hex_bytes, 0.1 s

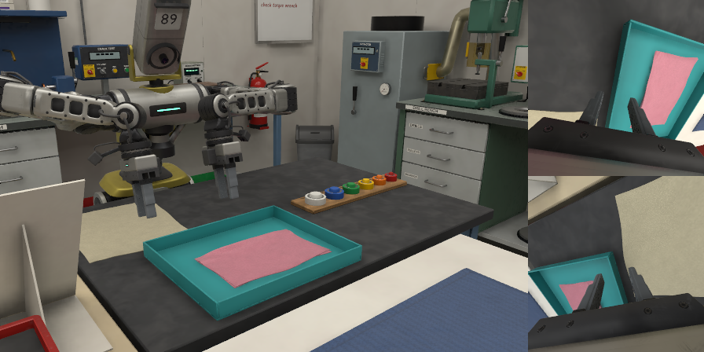R -257 383 964, 15 97 -21, -55 26 79, 44. L -87 383 1080, 15 96 -22, 55 -26 -80, 44. Base. Camera 473, 0 30 95, 100 0 0

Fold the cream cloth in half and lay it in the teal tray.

8A38E87DB79581280A99275E7187DC86280E7F6992800800800
